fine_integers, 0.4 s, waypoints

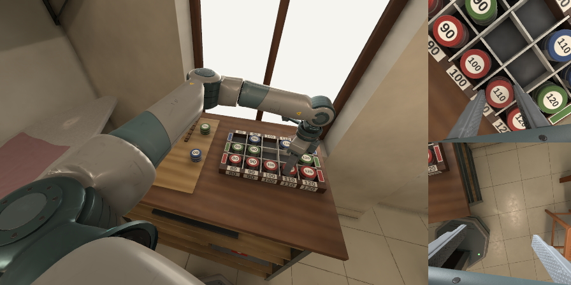R 473 -340 283, 0 0 -100, 0 -100 0, 128. L 626 34 55, 0 0 -100, 99 -14 0, 55. Base. Head 35 43. Camera 122 46 578, 59 42 -69, 57 -82 0
47275,-33967,28307,-31396,10,20,12800,62647,3400,5494,-23735,-20534,-13,5487,0,0,0,6080,7592

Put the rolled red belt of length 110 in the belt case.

47336,-33934,28302,-31406,9,11,12800,62635,3372,5221,-23732,-20539,-16,6654,-54,-35,-4,6077,7592
